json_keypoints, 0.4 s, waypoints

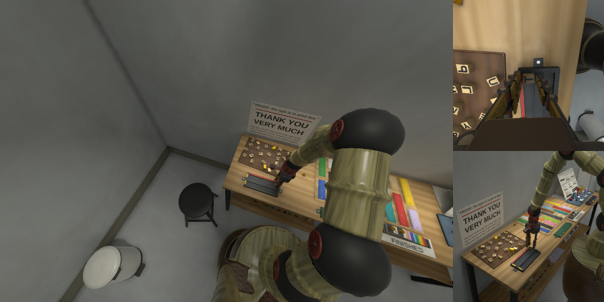R 467 -10 57, 1 0 -100, -100 7 -1, 33. Base. Camera 46 210 956, 53 14 -84, 26 -96 0
{"arm": {"points": [465.5, -10.3, 176.6, 493.2, -12.3, 56.9, 440.1, -8.7, 56.4]}, "base": [0.0, 0.0, 0.000]}

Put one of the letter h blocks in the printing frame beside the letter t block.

{"arm": {"points": [595.2, -31.8, 191.8, 620.7, -21.6, 72.0, 571.3, -41.6, 71.7]}, "base": [0.2, 0.2, 0.000]}
